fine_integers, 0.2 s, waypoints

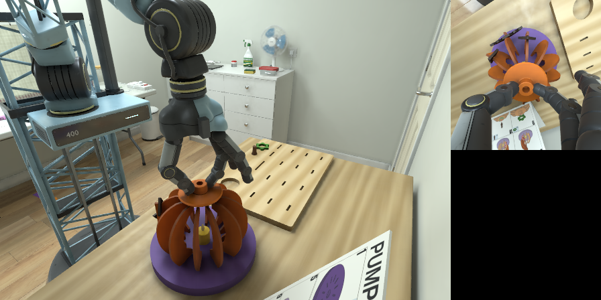R 700 -1 186, 2 3 -100, 36 93 4, 22, tips 0 -24 175, 30 95 176, 0 22 178, -30 94 177. Camera 1031 -282 475, -60 66 -46, 74 67 -1
70050,-65,18594,5759,30763,539,2245,0,-2375,17544,3034,9507,17579,0,2200,17767,-3034,9447,17659

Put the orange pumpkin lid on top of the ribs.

70005,-23,18135,5777,30799,620,764,0,-1295,17163,3034,9468,17596,0,455,17120,-3034,9543,17634
